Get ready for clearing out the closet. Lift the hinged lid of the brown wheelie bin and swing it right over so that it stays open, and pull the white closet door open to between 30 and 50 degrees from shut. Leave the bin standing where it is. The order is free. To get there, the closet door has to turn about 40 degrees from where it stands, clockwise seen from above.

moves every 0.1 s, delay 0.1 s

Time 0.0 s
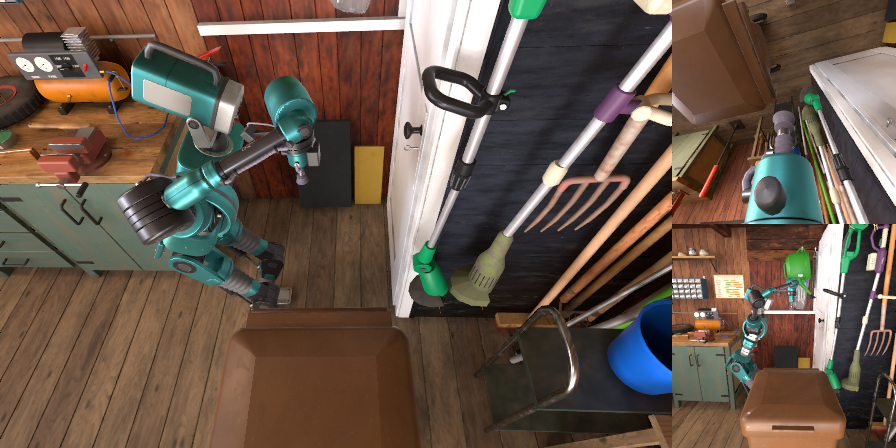C554 R472639376500600500504500600040e415619342

hold
R499497500
R498489500500500499500e499492499
R497479500e497483498
R497473500500500499500e496476500
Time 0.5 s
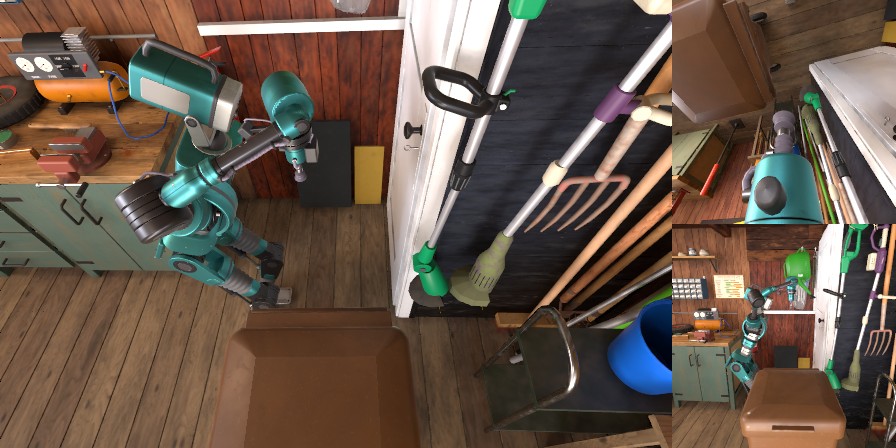C554 R471635376501600500504500600040e415617342

R497471500500500499500e495474503
R498474501500500499500e494474504
R499479501e495476504
R500482500e495477505
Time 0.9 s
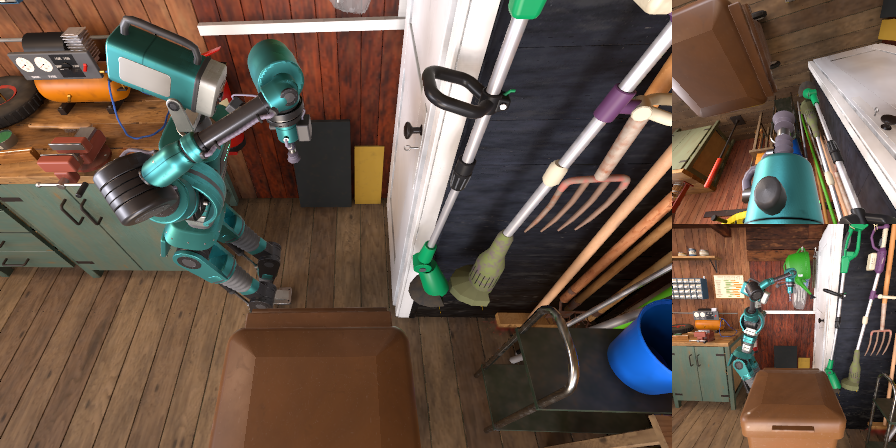C554 R470623376503600500504500600040e413606343

R502484499e496478506
R505490500500500501500e498480507
R507500500500500502500e503488506
R507505499500500502500
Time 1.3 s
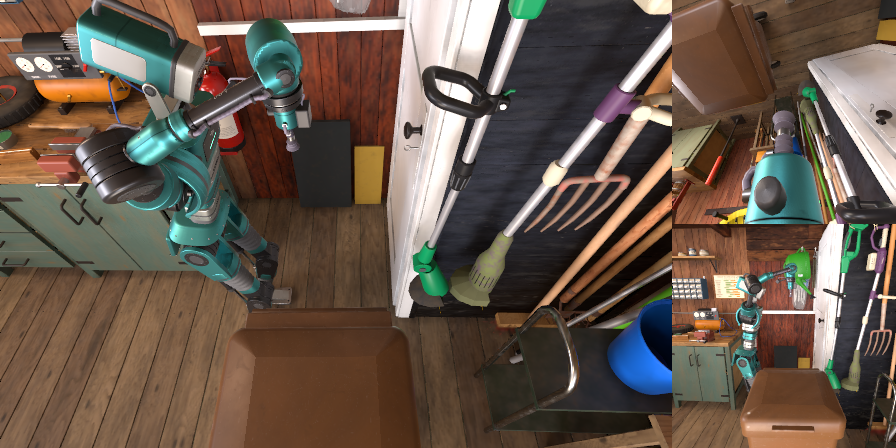C554 R471616376502600500504500600040e411596346

hold
hold
hold
R497503499500500496500e494505490
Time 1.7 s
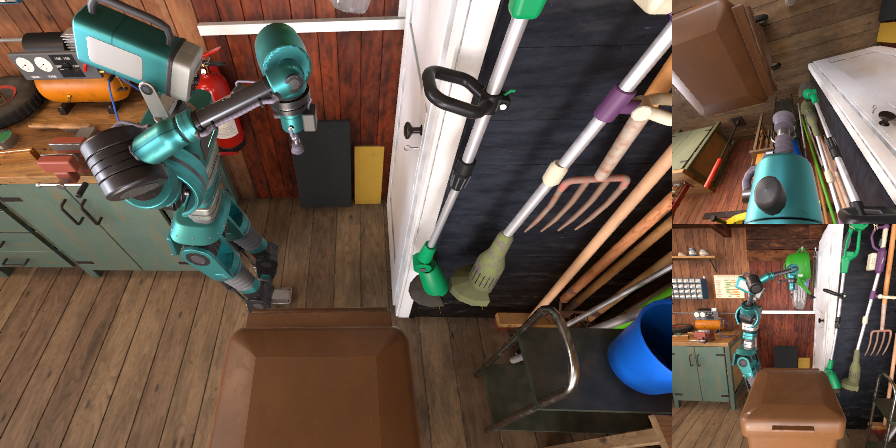C554 R472618376500600500504500600040e413596346

R496509495501500492500e491512480
R495513491502500487500e483516474
R494516491502500484500
R494515492502499482500
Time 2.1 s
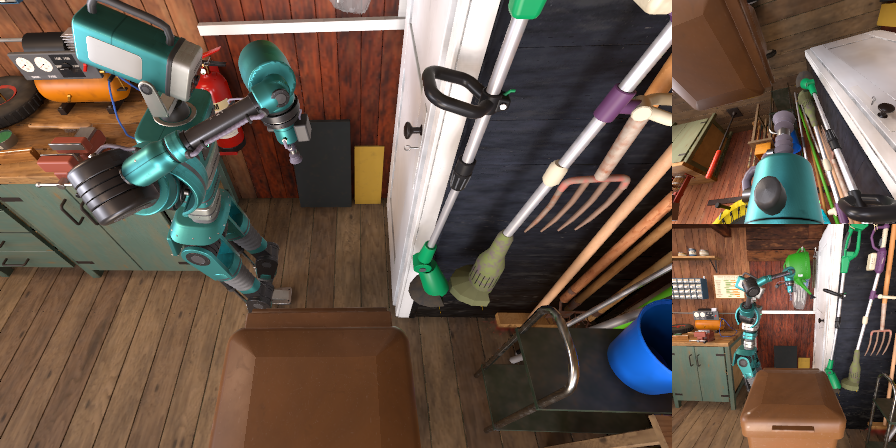C554 R471623373515599502504497600040e409600339

R495516492502499482500
R496516492503500482500
R496516492503500481500
R496516493502499481500
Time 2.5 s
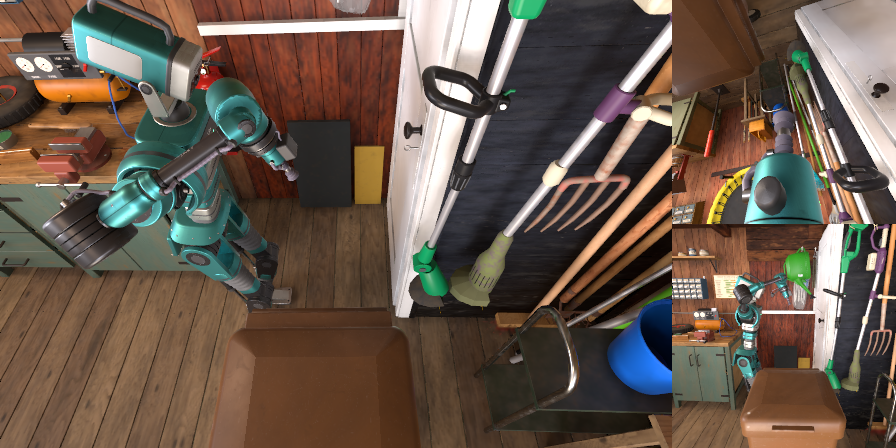C554 R469630369542591506502492600040e399610327

R497516493502499482500
R498516494502500482500
R499517494502500482500
R500518495502499482500
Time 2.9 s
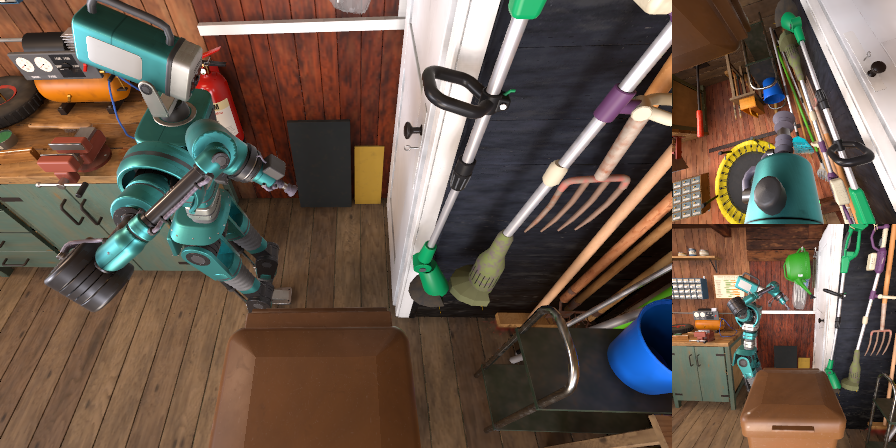C554 R468638367566575510498489599040e392627317

R501519496502499482500
R503521497502500482500
R506523499502500482500
R513526504501500482500
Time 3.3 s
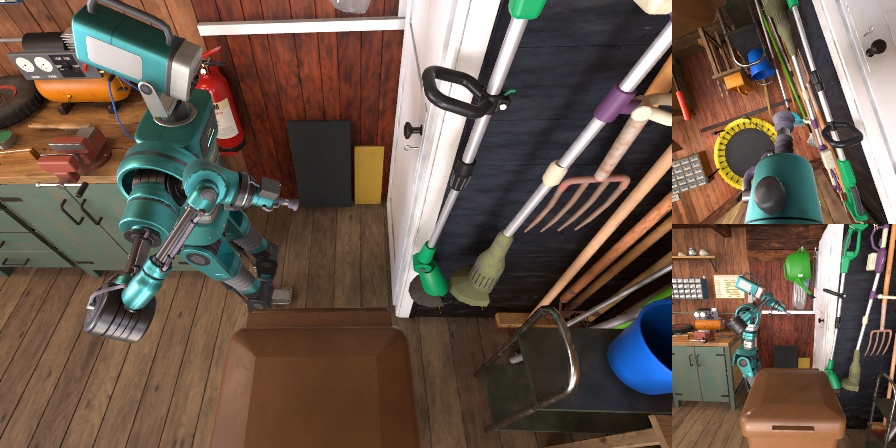C554 R469647365584553513493486599040e392654313

R519528510500500483500
R521521516500500487500e504514503
R521513519499500492500e513486498
R522510518499500495500e522490499
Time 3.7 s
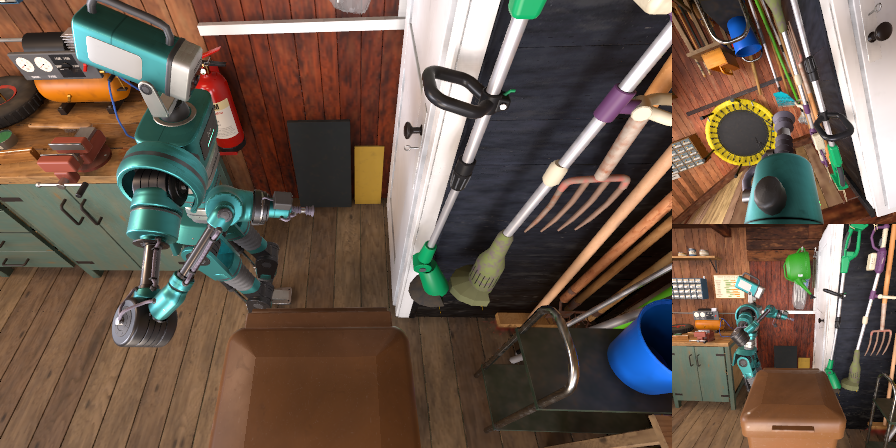C554 R477657371593533514490487599040e393673315

R525509520499500496500e539522511
R531505529499500497500e559538524
R535501538498501498500
R535498542498501499500
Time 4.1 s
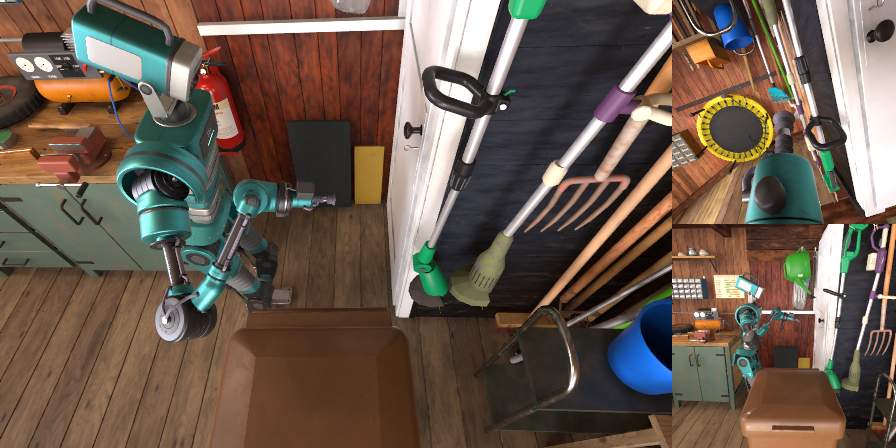C554 R489660382595527513489489599040e410679320

R534495542498501499500
R533493541498501499500
R532491542498502499500
R531490543498502499500e540498546
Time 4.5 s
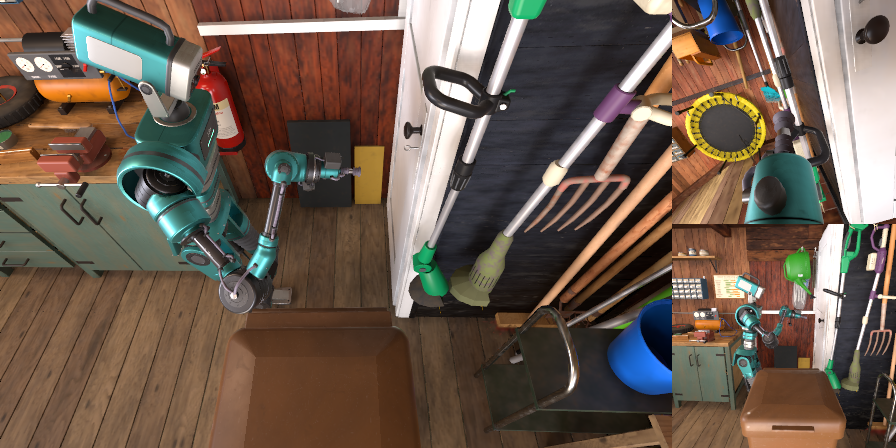C554 R504658402596526511490493599040e437686339

R530489543498502498500e534491542
R530488543499502497500e532464527
R530487542499503497500e529440517
R529487541499503496500e525432520
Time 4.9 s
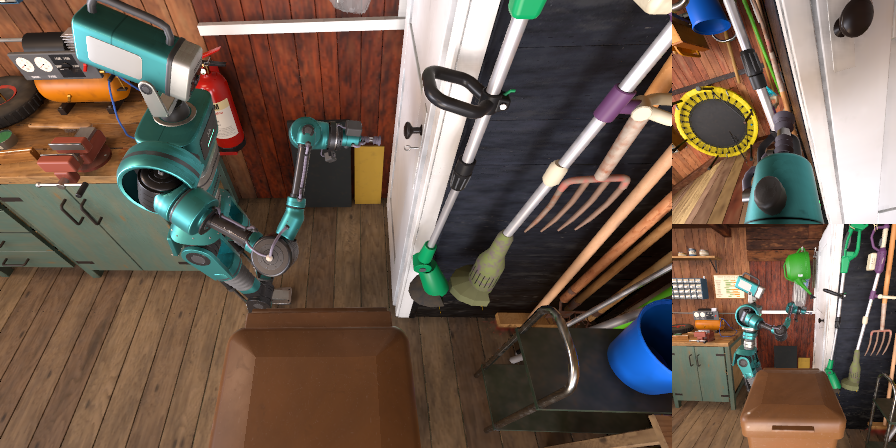C554 R517652422597522507493496600040e453678357

R529486541499503494500e519433529
R530487540499504493500e514439539
R531485539499505492500e508444547
R534488536499505490500e502452554
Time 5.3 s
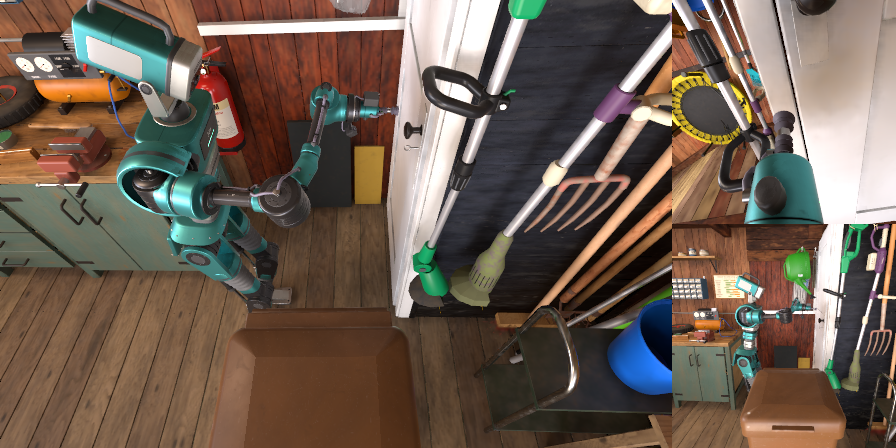C554 R529645441599511501499499600040e462649370

R534489526500504491460e498467549
R531493511501503495500e498486534
R527499501e500498520
R520501497e500500511
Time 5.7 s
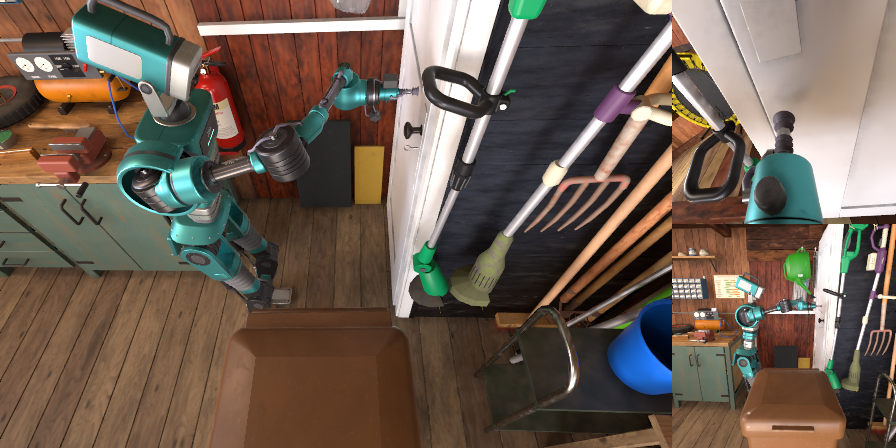C554 R543641451600499496504501600000e462635391

R514501497e499499507
R510501498e499498506
R507502499500500500500e499499505
hold
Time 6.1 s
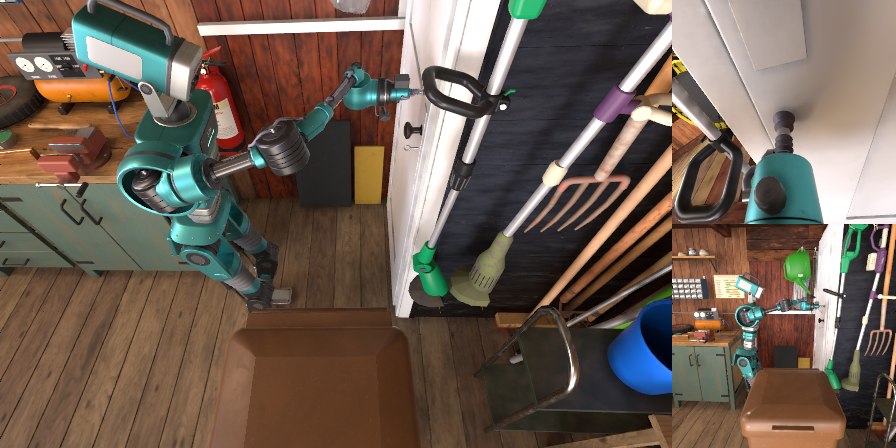C554 R549641451600500496504500600000e461634395

R501500500
hold
hold
R495500500500501500500
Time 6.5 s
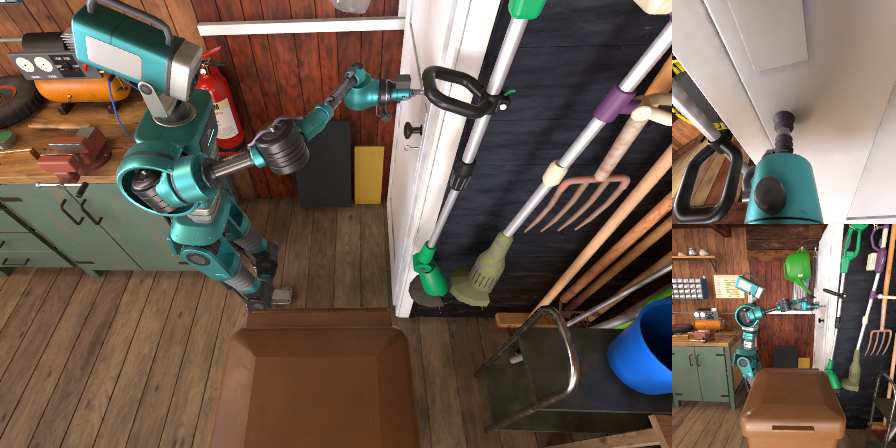C554 R549641451600500496504500600000e461634396

R489500501500502500500e498492498
R482500502500502500500e496486500
R474500503500503500500e494482500
R467500505500503500500e491477502
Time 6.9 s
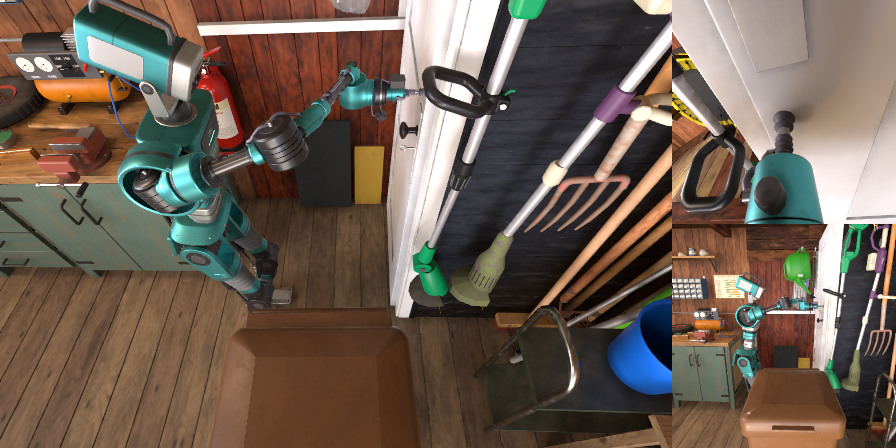C554 R544642451600500493507500600000e460631395

R465500506500503500500e488473505
R461500508500503500500e485471509
R457500509500503500500e486475510
R455500511500503500500
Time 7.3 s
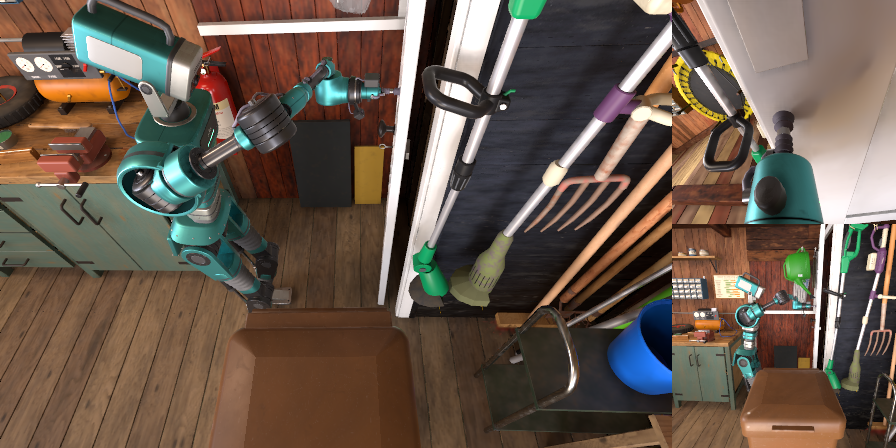C554 R527642453599500488512500599000e455619397

R456500512500504500500
R460500512500503500500
R465500511500502500500
R471500510500502500500
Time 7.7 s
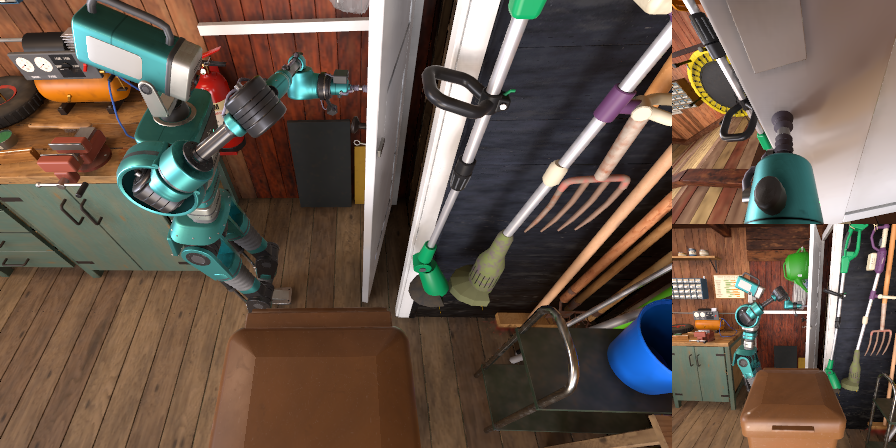C554 R509642458599499483517500599000e451613402

R476500509500502500500
R482500506
R487500504500500500530
R488501501500496501500
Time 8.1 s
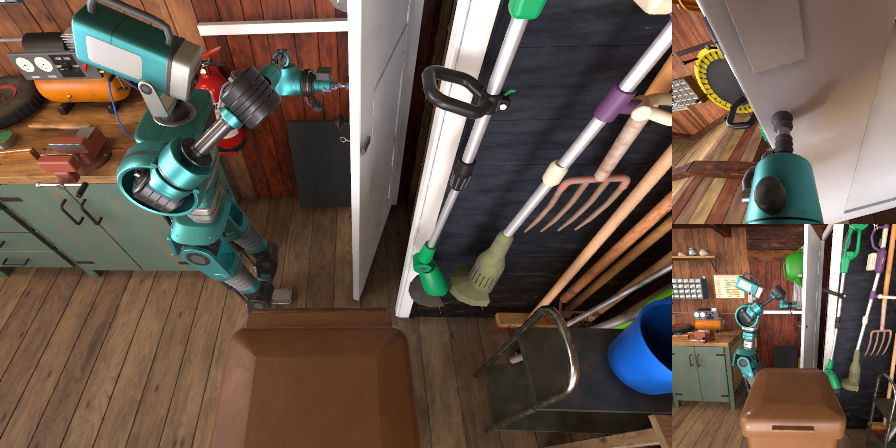C554 R499642461598499480520499598000e448611406

R485501499499491501500
R482503495499486500500
R481503492500483499500
R485504489500482500500
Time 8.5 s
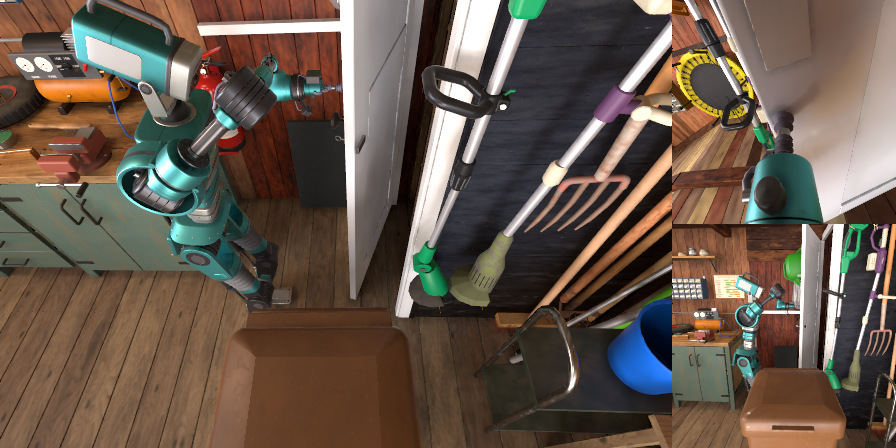C554 R492642460600500496504501600040e447608402

R490504486499481500500
R493505482499481500500
R495506480499482500500e498502455
R497506481499482500500
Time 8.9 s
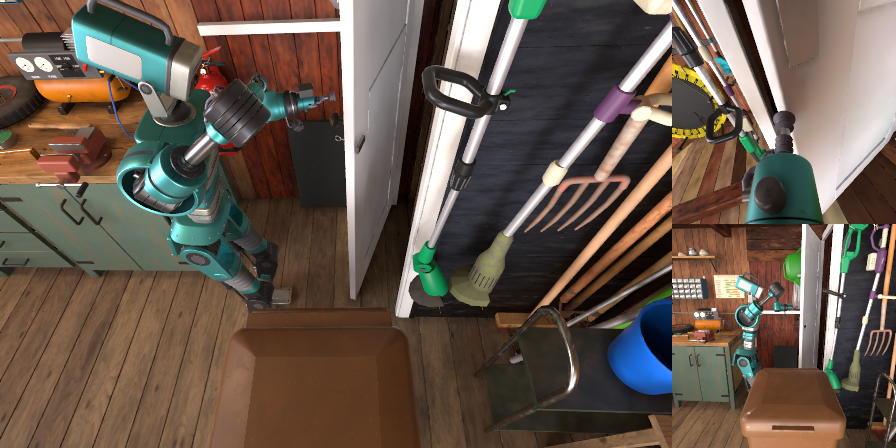C554 R488644453597499524476502597040e446605386

R499506483499482500500
R501504487500487500500
R502503492500491500500
R503502495500493500500
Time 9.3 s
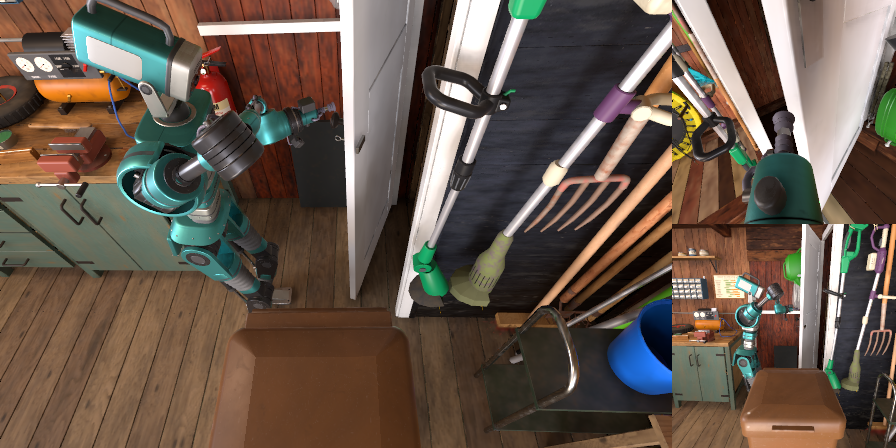C554 R488647446589500545455502589040e444607368

R502504499500492501500e506523475
R502503499500492501500e518562458
R509502491499491499500e512576450
R517504485499487498500e496560456
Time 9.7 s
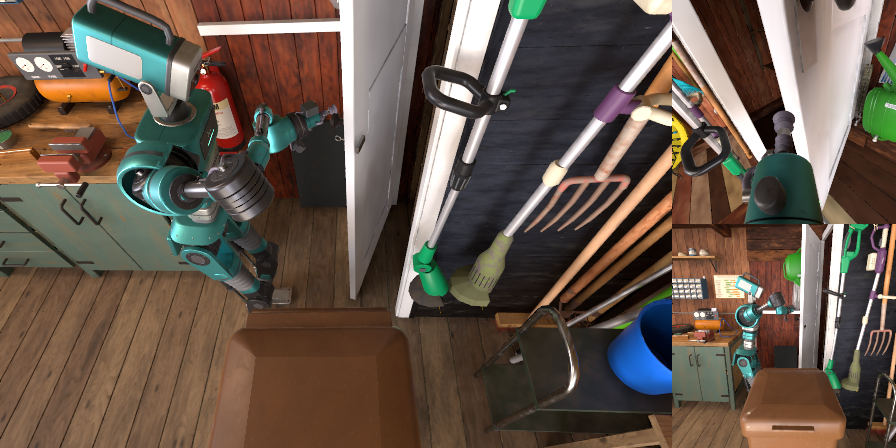C554 R489648445583501556444502583040e448621355

R520506488500482499500e489541467
R521507491500481499500e489527477
R522507493499481499500e492515487
R521506495499481499500e497503496
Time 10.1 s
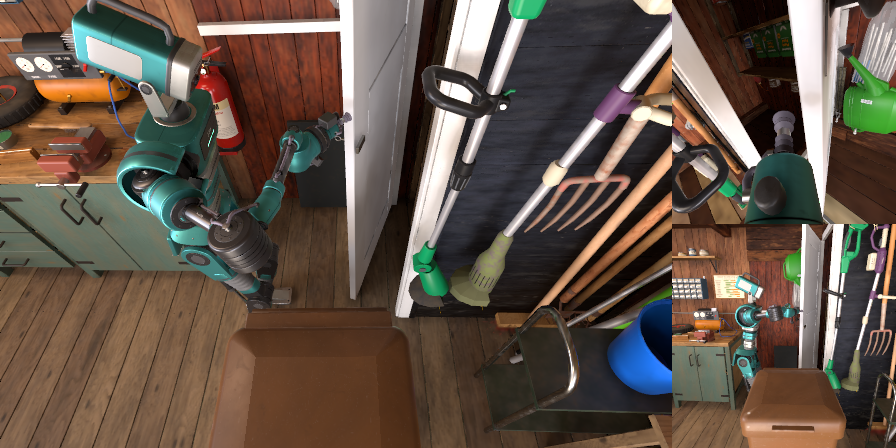C554 R498651440567500575425504566040e445641340

R520506501500481500500
R518506509500481500500
R514504518500481499500e517484527
R511505527500482499500e520484535
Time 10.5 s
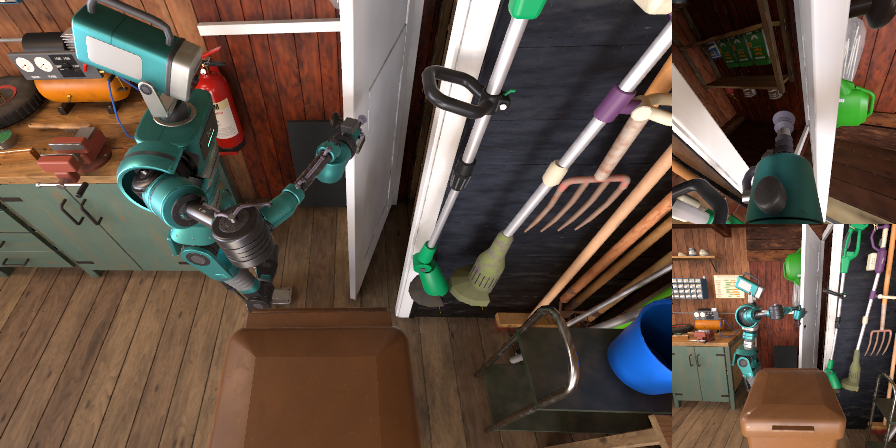C554 R507654442543500590410505543040e447639342

R509502528500484499500e519487536
R507502524500488500500e515491531
R504503514500493500500
R501500505500497500500
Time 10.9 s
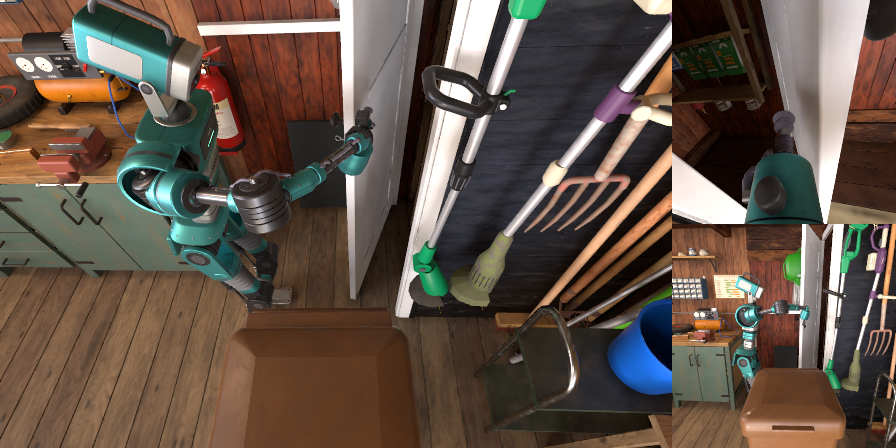C554 R510655453523500597403506523040e454634357

hold
hold
R499500501
R494500502e498497500
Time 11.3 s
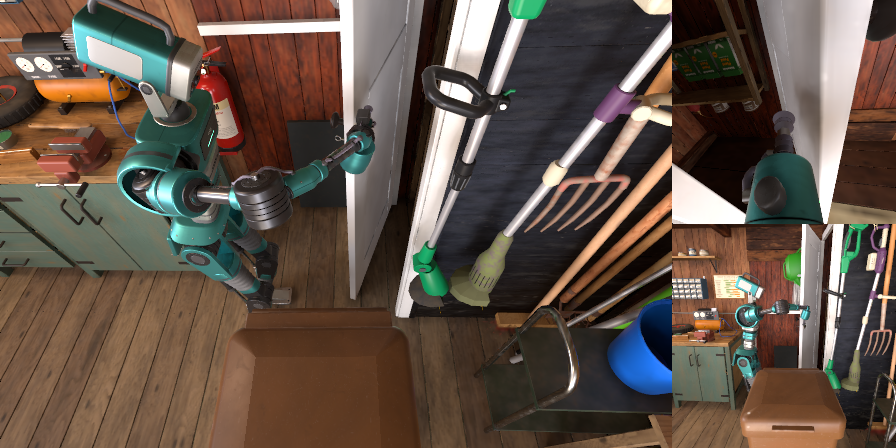C554 R510655454521500598402506521040e455633359

R487500504e497494499
R481500507
R477502509
R470499511
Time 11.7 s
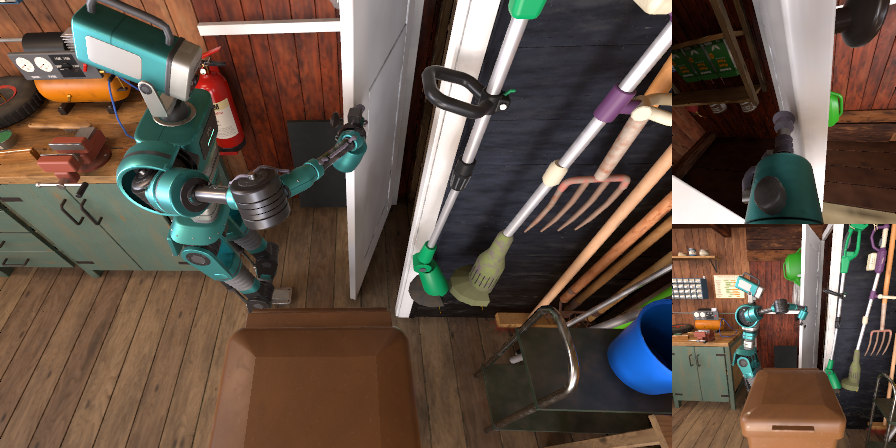C554 R504655456522500598403506522040e454632358

R463499515
R459500518
R458500520
R458500521
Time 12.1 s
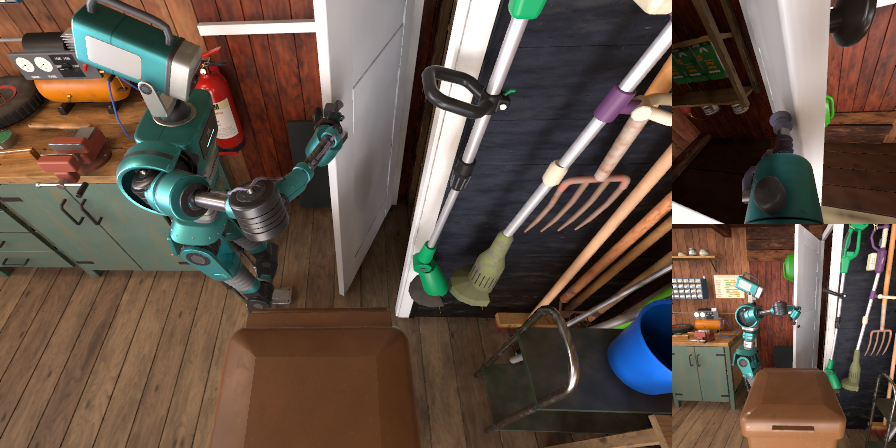C554 R488655462522500598403506522040e453635354

R458500522
R459501523
R461501524
R466500522
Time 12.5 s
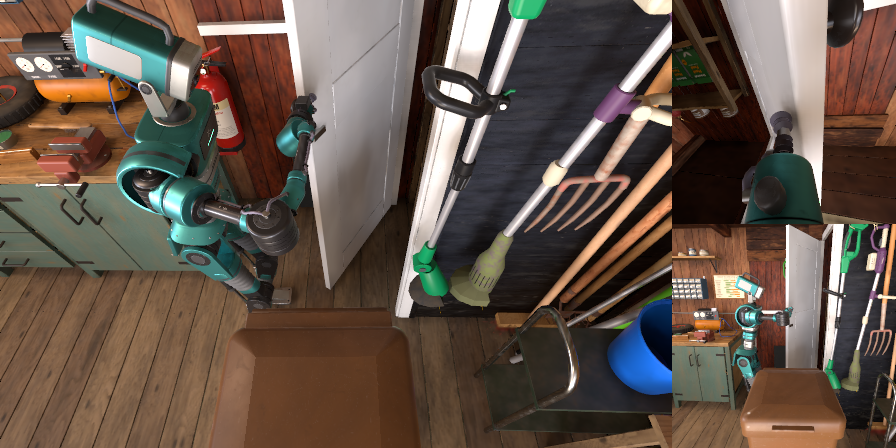C554 R469655472522500598403506522040e457652356

R471500520
R476500517
R481500515
R486500511
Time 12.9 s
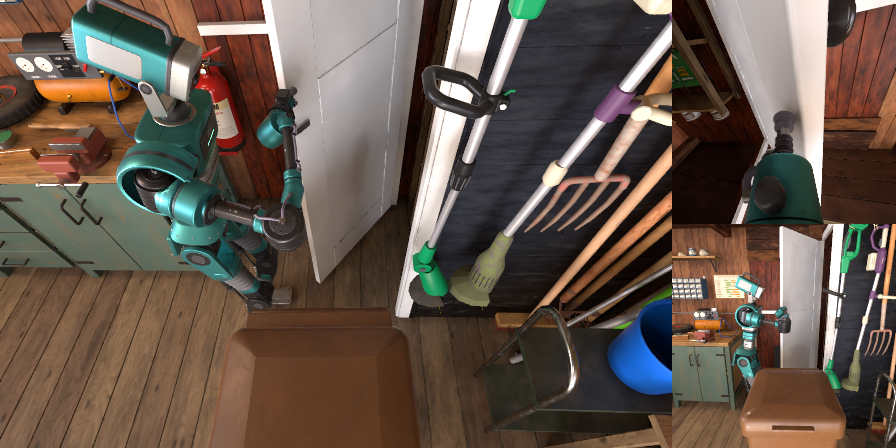C554 R457655480521500598402506521040e460666366

R491500506
R500500495
R509500483499501500500
R513501471497503501500
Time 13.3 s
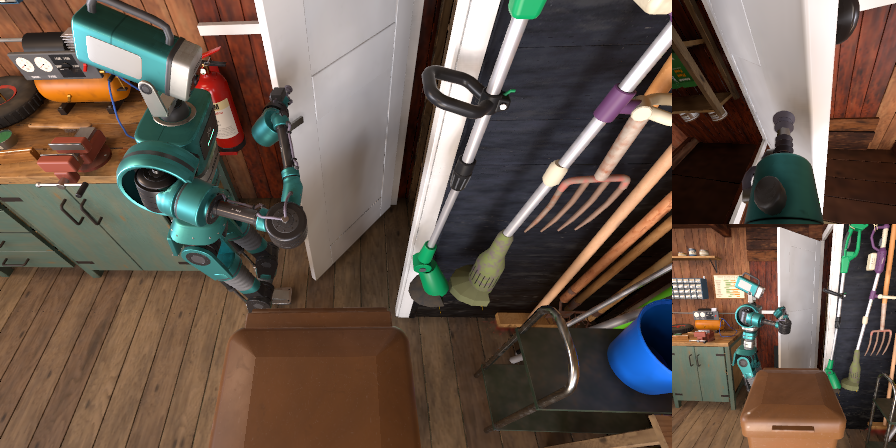C554 R455655480522500598403506522040e460669369

R513502463495505502500
R510502466494506502500
R507502474494506501500
R504501486496504501500
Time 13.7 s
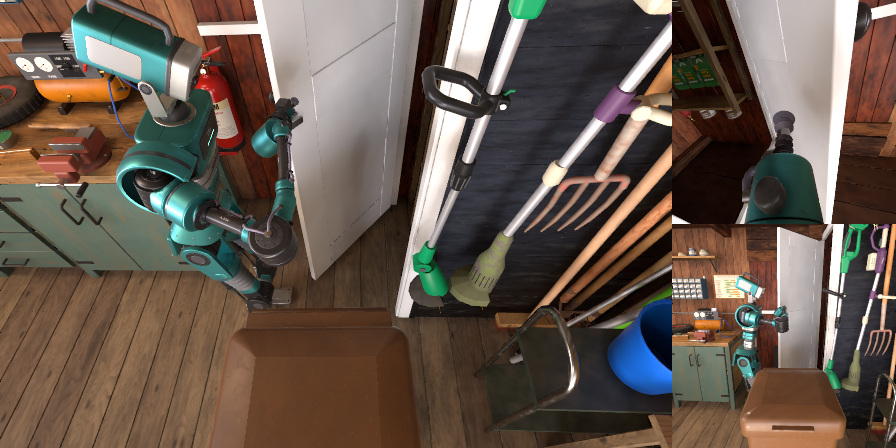C554 R460656466529508595404505529040e455662354

hold
hold
hold
R500500500
R500500499501500499500
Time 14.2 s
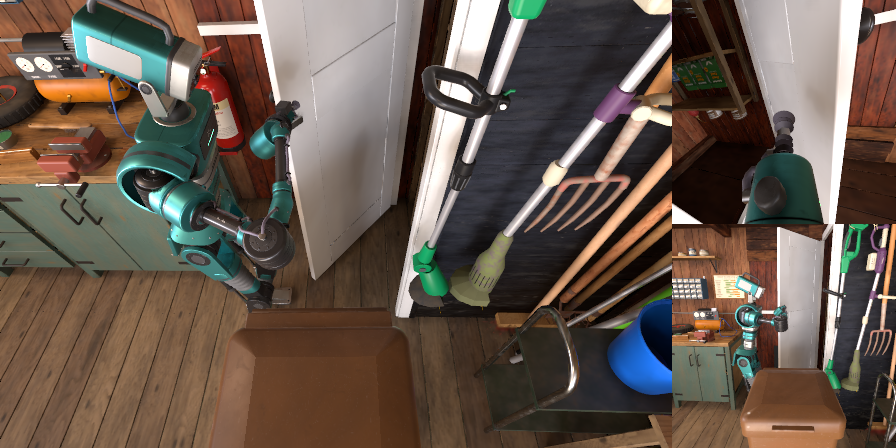C554 R461656463531510594405506531040e454659351

R499500492505499498500
R499500483510498496500
R497499473516497493500
R496499468521495492500
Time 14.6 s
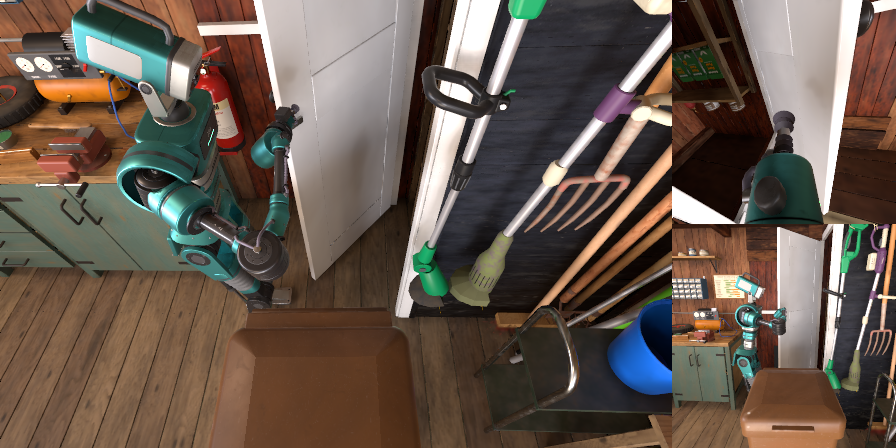C554 R461656458530498595405507530040e451664346

R496500466523494491500
R496501466524494490500
R496502467525494490500e466535488
R497502468525494490500e473528494
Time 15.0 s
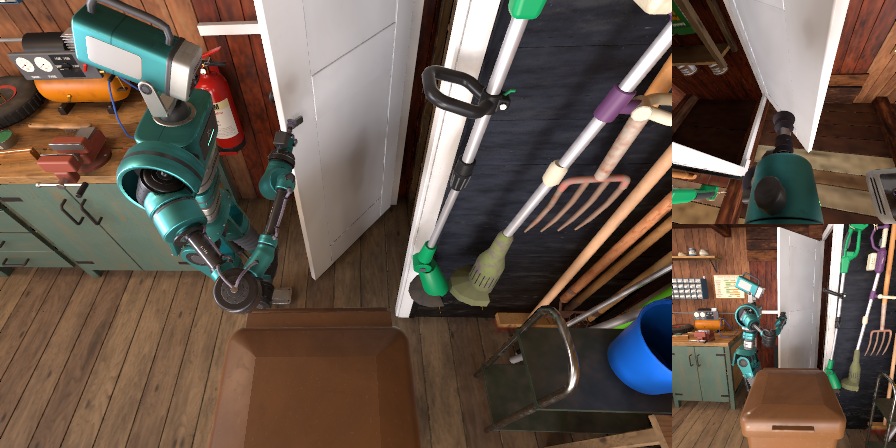C554 R459656443519462591403510524040e435680334

R497502468524493490500e480523499
R496502469524492489500
R496503469524492489500
R497504470523492489500
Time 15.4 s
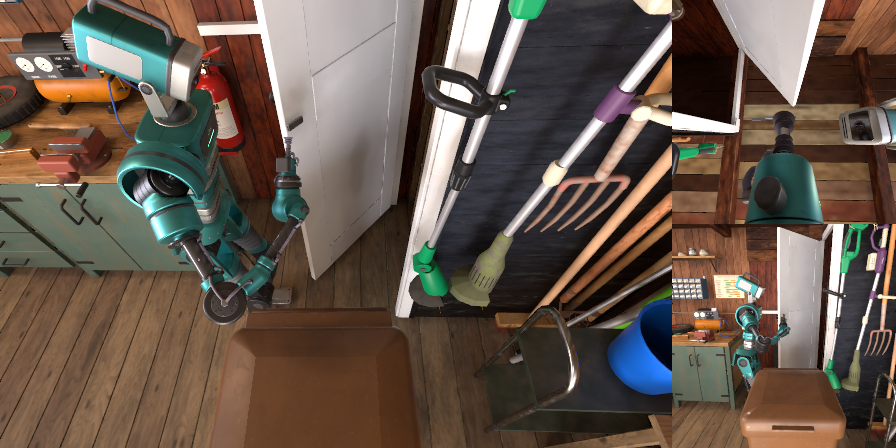C554 R457657429502430572403517519040e425691333

R497504469523491488500
R496504469523491488500
R496506469523491488500
R496506468523491487500
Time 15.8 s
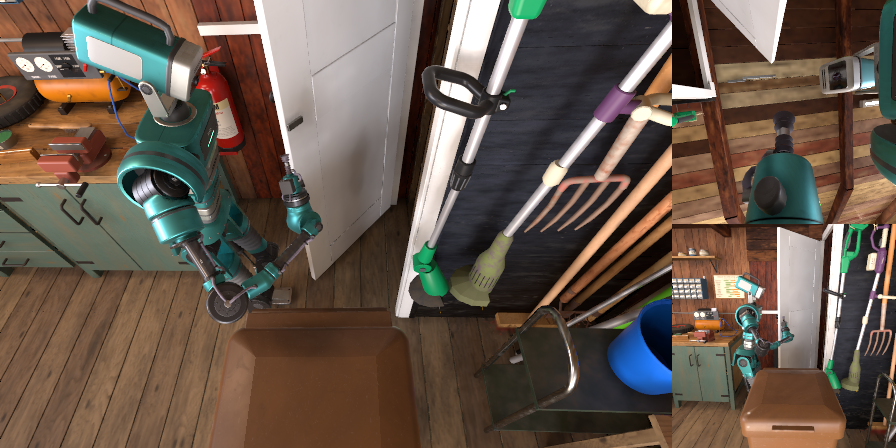C554 R456660415481412543405528514040e423698337

R496507467522491486500
R496508465522491486500
R496509464522490486500
R496509464521490485500
